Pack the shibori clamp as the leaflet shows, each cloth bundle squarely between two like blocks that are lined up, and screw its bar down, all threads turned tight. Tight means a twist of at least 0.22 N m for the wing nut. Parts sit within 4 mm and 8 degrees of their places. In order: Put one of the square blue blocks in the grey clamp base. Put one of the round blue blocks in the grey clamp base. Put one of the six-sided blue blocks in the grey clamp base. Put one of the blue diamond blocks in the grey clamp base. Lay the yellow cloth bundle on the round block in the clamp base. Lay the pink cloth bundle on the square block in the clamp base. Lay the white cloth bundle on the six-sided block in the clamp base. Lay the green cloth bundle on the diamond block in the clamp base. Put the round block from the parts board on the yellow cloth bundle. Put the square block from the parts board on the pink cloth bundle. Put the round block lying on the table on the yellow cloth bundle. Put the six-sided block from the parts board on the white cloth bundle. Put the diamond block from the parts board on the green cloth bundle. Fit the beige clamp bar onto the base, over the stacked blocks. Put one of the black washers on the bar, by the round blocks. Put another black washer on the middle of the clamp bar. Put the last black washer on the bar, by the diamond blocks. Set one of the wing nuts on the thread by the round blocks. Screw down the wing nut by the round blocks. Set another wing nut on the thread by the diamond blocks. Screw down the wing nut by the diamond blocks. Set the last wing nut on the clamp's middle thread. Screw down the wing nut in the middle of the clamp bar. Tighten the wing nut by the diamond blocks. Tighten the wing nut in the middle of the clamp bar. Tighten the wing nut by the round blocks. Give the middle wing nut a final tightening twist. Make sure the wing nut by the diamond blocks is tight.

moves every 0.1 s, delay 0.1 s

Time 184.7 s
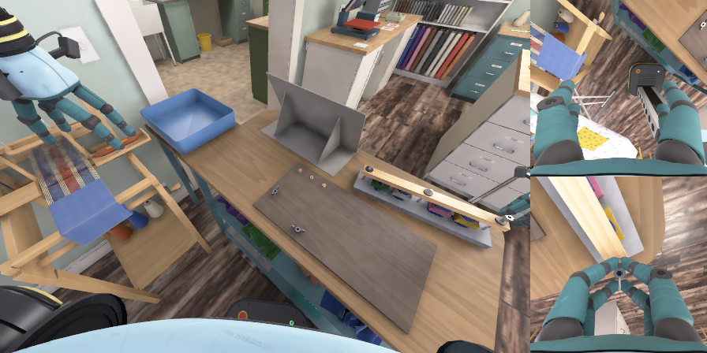C552 R671616310501600500586499550000t518495631i519508631m481508630r481494630e626555247 L419553318500600500600500490112t519566631i519434631m481434631r481566631e379532262

hold
hold
hold
hold
R500501499500523500500t500519490i500467478m500469478r500529480
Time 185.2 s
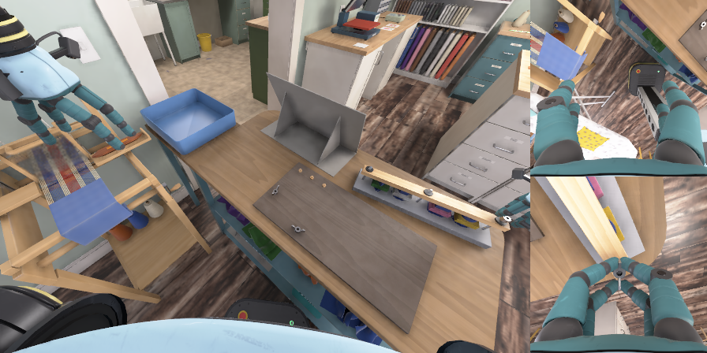C551 R671617310501600501586499550000t518495631i519508631m481508630r481494630e626556247 L419553318500600500600500490112t519566631i519434631m481434631r481566631e379532262

R500501499500546500500t500517491i500469480m500471480r500527482
R500501499500565500500t500516492i500471482m500473482r500525484
R500501499500569500500t500512495i500478488m500479488r500519490
R500501499500553500500t500504499i500492497m500493497r500507497
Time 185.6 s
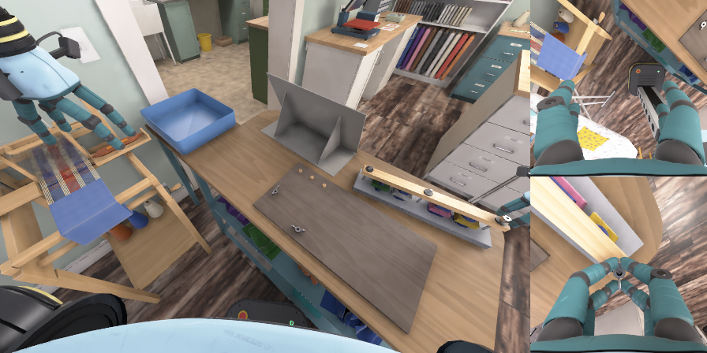C552 R671617310501600501597499525000t518494631i519508631m481508630r481494630e626556247 L419553318500600500600500490112t519566631i519434631m481434631r481566631e379532262

R500500499t500499500i500501500m500501500r500499500
R500494498502513500500t500497500i500503500m500503500r500497500
R500488498504505499500t500496499i500505499m500504499r500495499
R503482499509502497500t500492499i500507500m500507500r500493500
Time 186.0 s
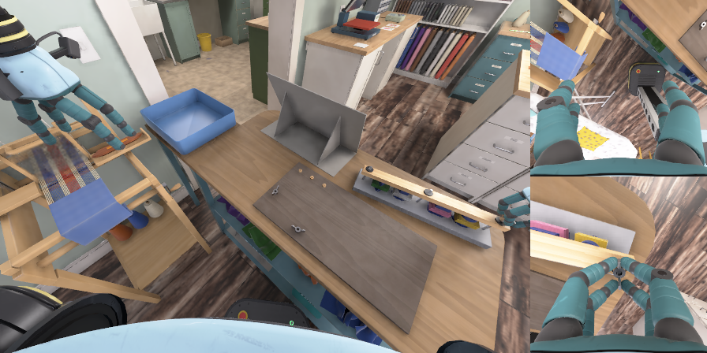C552 R671617310501600501596500471002t518492632i519510631m481511631r481492631e626556247 L419553318500600500600500490112t519566631i519434631m481434631r481566631e379532262

R505479499514501496500t500500499i500496500m500497500r500503500
R511483500518500494500t500499500i500496500m500498501r500503501
R517488502521500494500t500499500
R519494503522499493500i500495500m500496500r500504500
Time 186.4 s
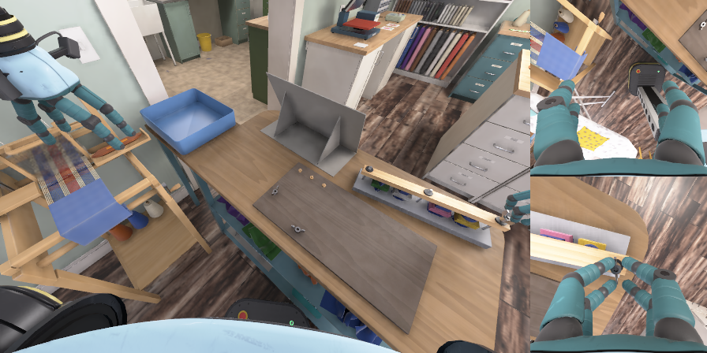C552 R673612310505599513595499470006t518488631i519511631m481512631r481491631e628553239 L419553318500600500600500490112t519566631i519434631m481434631r481566631e379532262

R518499503521500493500m500496500r500505500
R511504501518500494500i500496500m500495500r500504500
R505507499514500496500i500497500m500496500
R500509497t500503499i500496498m500496498r500505498
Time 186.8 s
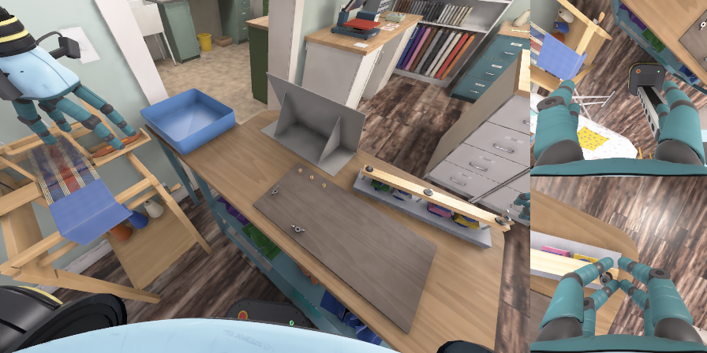C552 R678611312512593535595499470004t518486631i519506631m481508631r481494631e628551230 L419553318500600500600500490112t519566631i519434631m481434631r481566631e379532262

R496508496505500499500t500509496i500487493m500487493r500514492
R491505491t500504500i500500501m500496499r500502499
R484503486i500502502m500497500r500501500e498495479
R476500486e498494476
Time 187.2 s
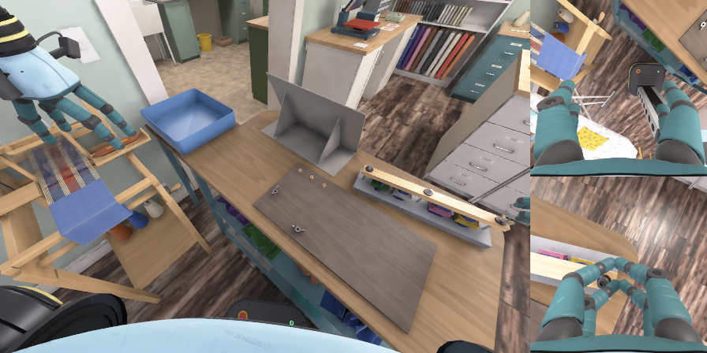C552 R678614311513590542595500470000t518489630i519502629m481507631r481495631e628549226 L419553318500600500600500490112t519566631i519434631m481434631r481566631e379531262

R469499492t500504501
R467499504t500504500m500497499
R470500515t500505500r500500499
R479500525t500504499i500494498m500493497r500505498
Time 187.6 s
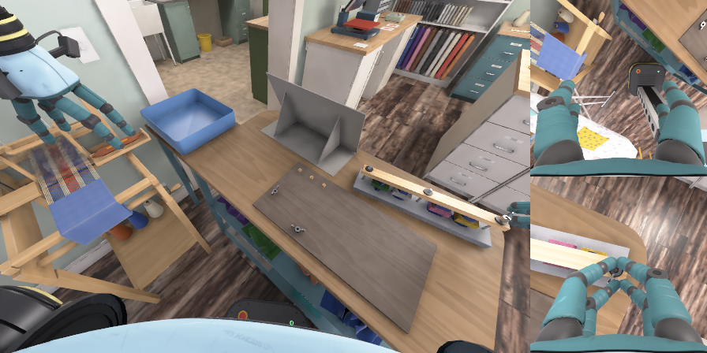C551 R671613308514590542595500469000t518491631i519505631m481508632r481495631e627547219 L419552318500600500600500490112t519566631i519434631m481434631r481566631e379531262

R490500529t500504498i500493497m500492497r500505497
R504500527
R516499522i500494497
R527499513
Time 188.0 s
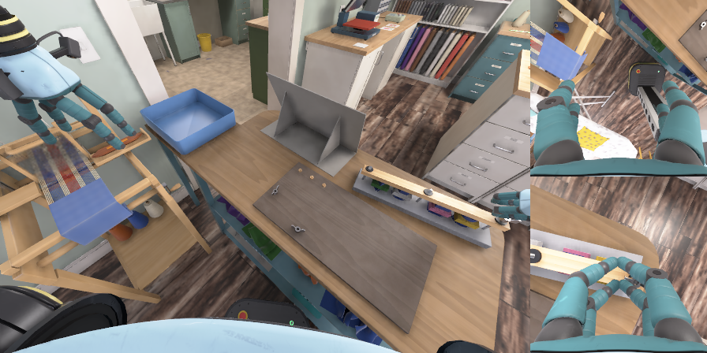C551 R666614316513590542595500470000t518492631i519505632m481507632r481495631e628549225 L419553318500600500600500490112t519566631i519434631m481434631r481566631e379531262

R533499503
R534500491
R530501481t500503499i500495498m500496498
R519501473r500506498
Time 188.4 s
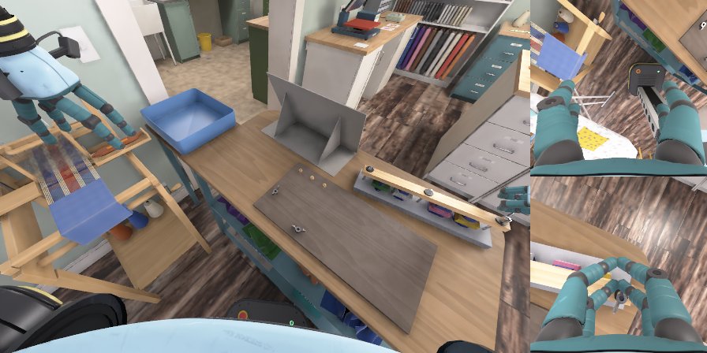C552 R673613319513590542595500470000t518492631i519504631m481505631r481493631e629552231 L419553318500600500600500490112t519566631i519434631m481434631r481566631e379531262

R508499469
R493498471r500506497
R482499475t500503498i500496497r500506497
R471501485
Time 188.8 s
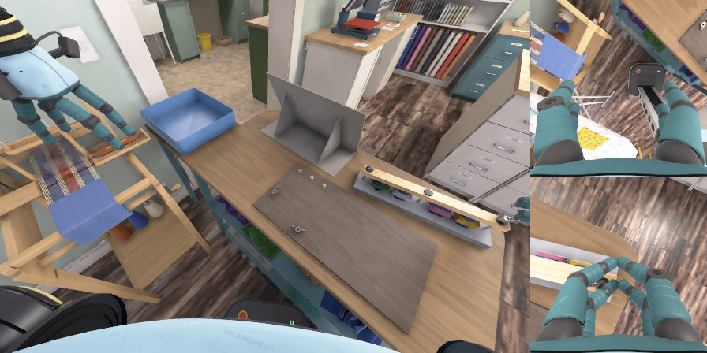C552 R679614312513590542595500469000t518492631i519505631m481506631r481493632e628550226 L419552318500600500600500490112t519566631i519434631m481434631r481566631e379531262

R465501495m500495497
R465500508t500502499m500495497
R470500518i500496498m500495497
R480500526r500503498
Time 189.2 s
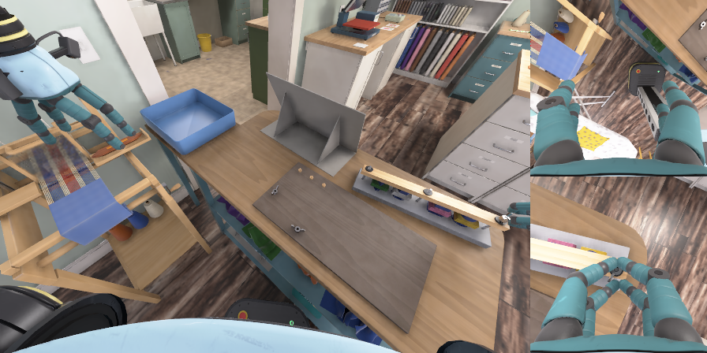C551 R670614308514590542595499469000t518492630i519505630m481507631r481495630e627547220 L419552318500600500600500490112t519566631i519434631m481434631r481566631e379531262

R491499529m500495498
R504499526m500495498
R514499521
R518499512t500502499
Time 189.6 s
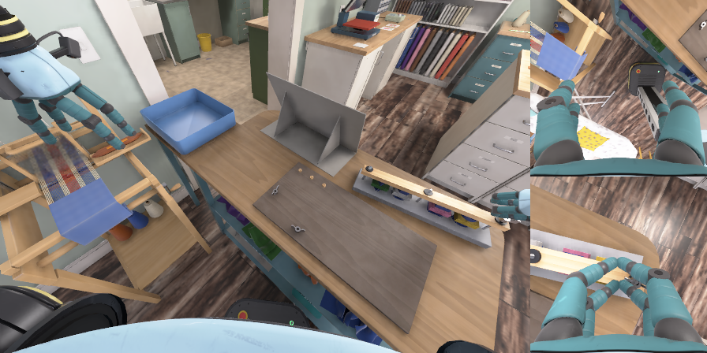C551 R665614315513590542595500469000t518492630i519505630m481507631r481494630e628549225 L419553318500600500600500490112t519566631i519434631m481434631r481566631e379531262

R517499504
R511500498
R504500496r500504498
Rm500498498
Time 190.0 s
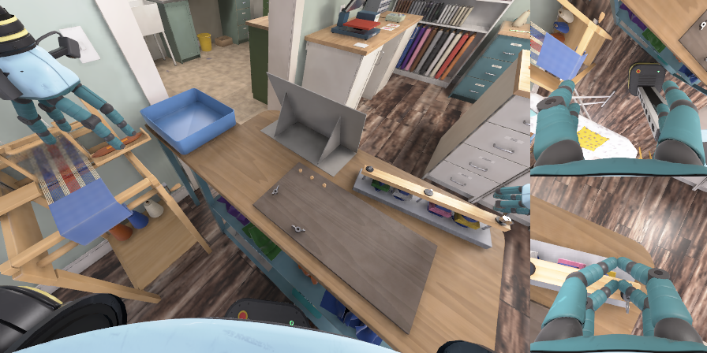C552 R670614320513590542595500469000t518492630i519505630m481505630r481493630e629551229 L419553318500600500600500490112t519566631i519434631m481434631r481566631e379531262

Rt500502499
hold
Rm500498499
R499500498
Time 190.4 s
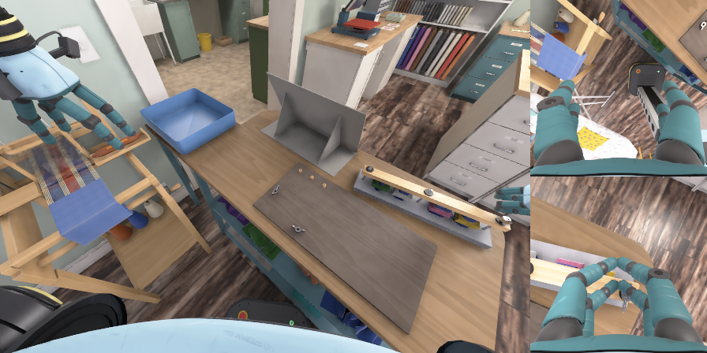C552 R671614319513590542595500469000t518492630i519505630m481506629r481493630e629551229 L419553318500600500600500490112t519566631i519434631m481434631r481566631e379531262

hold
Rr500503498
R505500497m500499499
R515500496
R524500492r500504499
R528500486r500504499
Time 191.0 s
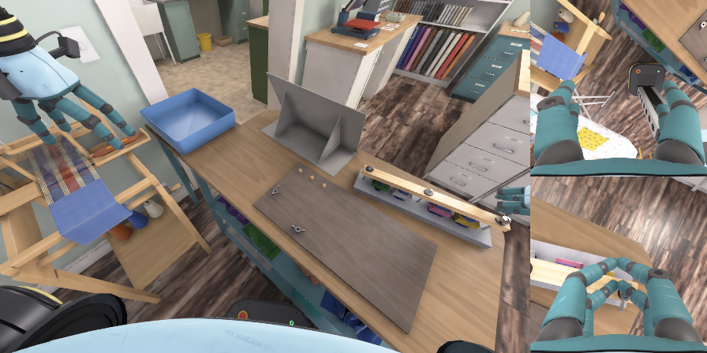C552 R672614319513590542595500469000t518492630i519505630m481505629r481492630e629551229 L419553318500600500600500490112t519566631i519434631m481434631r481566631e379531262

R522501479i500497499
R511501473
R497499472
R485499474t500501499m500498500
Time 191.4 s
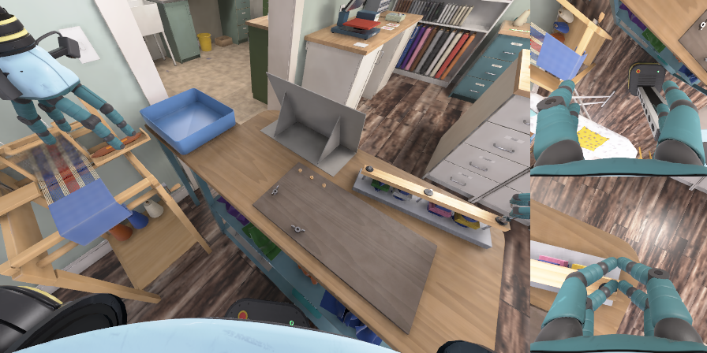C552 R679614314513590542595500470000t518492630i519505631m481506629r481492631e628551228 L419553318500600500600500490112t519566631i519434631m481434631r481566631e379531262

R475500482
R468501492e498494480
R466501503
R468500514
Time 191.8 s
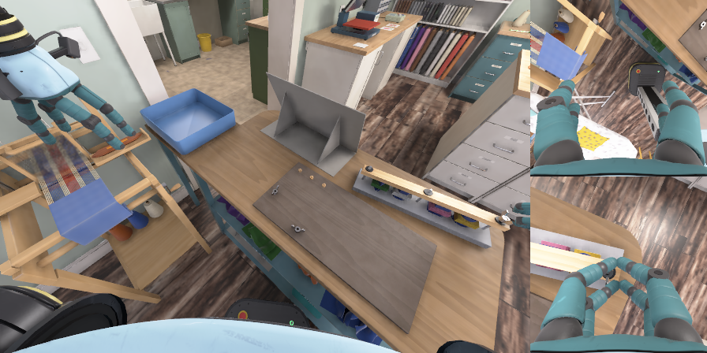C551 R675614308514590542595500469000t518491630i519505630m481507630r481495630e627547221 L419552318500600500600500490112t519566631i519434631m481434631r481566631e379531262

R475500522
R485499527t500500501i500502501m500502501r500496502
R498499527m500501501
R510499525t500501501
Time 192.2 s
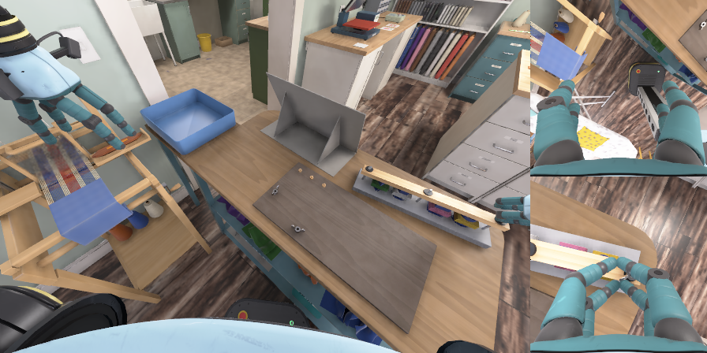C551 R666615312514590542595500469000t518491630i519504630m481508631r481494630e628548222 L419553318500600500600500490112t519566631i519434631m481434631r481566631e379531262

R521499518t500503500m500499500r500500501
R529499509t500504500i500499500m500499500r500501500
R533500498t500504497i500491496m500496497r500507496
R532501487t500510495i500482491m500488493r500517491
